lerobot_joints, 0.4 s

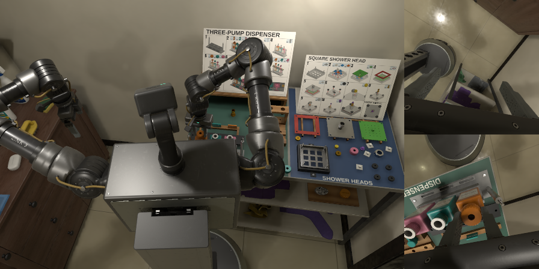R joints 111 4 -119 116 -56 8 -145, 423 -58 1000, 0 0 -100, 28 96 0, 35. L joints 149 60 -132 128 -84 28 -113, 380 420 1166, 0 0 -100, 99 16 0, 110. Torso joints 798. Base. Camera -353 -112 2057, 59 4 -81, -1 -100 -6
{"right_j1.pos": 111.4, "right_j2.pos": 4.3, "right_j3.pos": -119.0, "right_j4.pos": 116.0, "right_j5.pos": -56.4, "right_j6.pos": 8.2, "right_j7.pos": -145.4, "right_grip.pos": 32, "left_j1.pos": 149.0, "left_j2.pos": 60.2, "left_j3.pos": -132.0, "left_j4.pos": 127.5, "left_j5.pos": -83.9, "left_j6.pos": 27.6, "left_j7.pos": -112.6, "left_grip.pos": 100, "t1.pos": 798.1, "forward.pos": 0.0, "left.pos": 0.0, "turn_left.pos": 0.0}

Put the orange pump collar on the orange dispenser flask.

{"right_j1.pos": 109.6, "right_j2.pos": 5.4, "right_j3.pos": -116.3, "right_j4.pos": 116.2, "right_j5.pos": -59.8, "right_j6.pos": 7.3, "right_j7.pos": -104.7, "right_grip.pos": 29, "left_j1.pos": 149.1, "left_j2.pos": 60.2, "left_j3.pos": -132.0, "left_j4.pos": 127.5, "left_j5.pos": -84.0, "left_j6.pos": 27.7, "left_j7.pos": -112.7, "left_grip.pos": 100, "t1.pos": 797.4, "forward.pos": -0.1, "left.pos": 0.0, "turn_left.pos": 0.0}
